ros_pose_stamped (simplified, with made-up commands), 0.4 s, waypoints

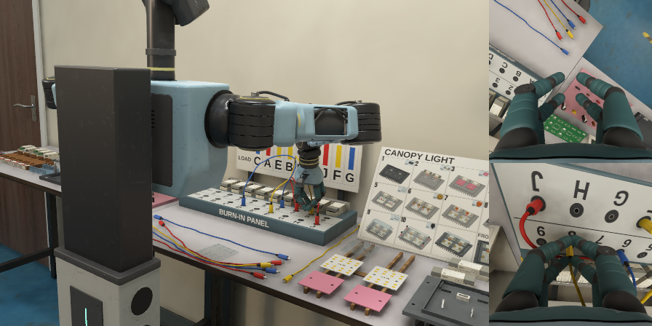R 555 -130 84, 21 3 -98, -17 99 -1, 0, tips 19 -3 130, 19 6 132, -19 7 131, -19 -9 131. L 362 348 234, -17 -12 -98, -57 82 0, 15, tips 19 16 131, 19 -16 131, -19 -16 131, -19 16 131. Base. Camera -658 -723 504, 80 56 -22, 58 -82 3
right_pose: {position: {x: 0.5550, y: -0.1300, z: 0.0843}, orientation: {x: -0.085, y: 0.990, z: 0.005, w: 0.108}}
right_gripper: {position: 0.0000}
right_thumb: {thumb_x: 0.0186, thumb_y: -0.0034, thumb_z: 0.1305}
right_index: {index_x: 0.0186, index_y: 0.0058, index_z: 0.1320}
right_middle: {middle_x: -0.0186, middle_y: 0.0067, middle_z: 0.1315}
right_ring: {ring_x: -0.0186, ring_y: -0.0088, ring_z: 0.1315}
left_pose: {position: {x: 0.3617, y: 0.3478, z: 0.2340}, orientation: {x: 0.297, y: -0.949, z: 0.032, w: 0.101}}
left_gripper: {position: 0.0155}
left_thumb: {thumb_x: 0.0186, thumb_y: 0.0159, thumb_z: 0.1311}
left_index: {index_x: 0.0186, index_y: -0.0158, index_z: 0.1311}
left_middle: {middle_x: -0.0186, middle_y: -0.0163, middle_z: 0.1310}
left_ring: {ring_x: -0.0186, ring_y: 0.0161, ring_z: 0.1313}
base: {forward: 0.0000, left: 0.0000, turn_left: 0.000}

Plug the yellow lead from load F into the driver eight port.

right_pose: {position: {x: 0.5545, y: -0.1312, z: 0.0745}, orientation: {x: -0.085, y: 0.991, z: 0.004, w: 0.101}}
right_gripper: {position: 0.0003}
right_thumb: {thumb_x: 0.0186, thumb_y: 0.0206, thumb_z: 0.1152}
right_index: {index_x: 0.0186, index_y: -0.0311, index_z: 0.1031}
right_middle: {middle_x: -0.0186, middle_y: -0.0298, middle_z: 0.1047}
right_ring: {ring_x: -0.0186, ring_y: 0.0279, ring_z: 0.1053}
left_pose: {position: {x: 0.3630, y: 0.3474, z: 0.2338}, orientation: {x: 0.297, y: -0.949, z: 0.032, w: 0.102}}
left_gripper: {position: 0.0161}
left_thumb: {thumb_x: 0.0185, thumb_y: 0.0156, thumb_z: 0.1310}
left_index: {index_x: 0.0186, index_y: -0.0155, index_z: 0.1307}
left_middle: {middle_x: -0.0186, middle_y: -0.0159, middle_z: 0.1309}
left_ring: {ring_x: -0.0186, ring_y: 0.0156, ring_z: 0.1309}
